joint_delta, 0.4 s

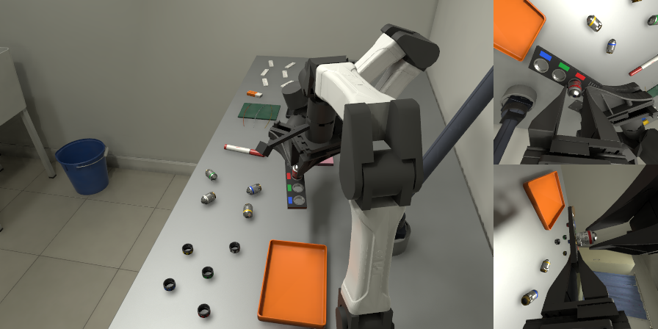R joints 21 -30 165 -24 38 67, 222 -68 136, 25 94 -21, -5 23 97, 7. L joints 71 9 86 71 88 -77, 214 -29 163, 5 -24 -97, 52 -82 23, 31. Camera 153 681 687, 19 -79 -59, -98 -22 -3

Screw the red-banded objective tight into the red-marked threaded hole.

R500500500500500500493 L469565408529494952500
